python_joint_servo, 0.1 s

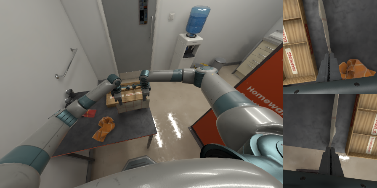R joints 72 30 -94 93 73 -77 -24, 608 -142 963, 0 0 -100, 100 -1 0, 2. L joints 51 16 -62 88 52 -102 -32, 607 60 962, -1 0 -100, -100 0 1, 2. Torso joints 913. Base. Head -12 50. Camera 133 -17 1633, 62 -13 -77, -21 -98 0
right.servo_j([1.253, 0.525, -1.645, 1.619, 1.279, -1.352, -0.426])
right.gripper.move(0.002)
left.servo_j([0.894, 0.283, -1.077, 1.537, 0.905, -1.772, -0.554])
left.gripper.move(0.002)
torso.move(0.913)
base.move(0.000, 0.000, 0.000)
head.move(-0.209, 0.877)

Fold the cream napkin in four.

right.servo_j([1.256, 0.518, -1.641, 1.595, 1.284, -1.352, -0.443])
right.gripper.move(0.000)
left.servo_j([0.905, 0.276, -1.075, 1.514, 0.906, -1.768, -0.568])
left.gripper.move(0.000)
